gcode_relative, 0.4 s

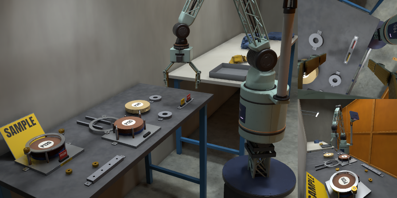R 531 74 969, 1 1 -100, -94 35 -1, 168. Base. Camera 735 1901 1619, 0 -93 -36, -100 2 -6

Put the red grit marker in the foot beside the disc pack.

G91 G1 X-38.4 Y-41.3 Z-12.1 A0.3 B0.1 C-12.3 S168.3
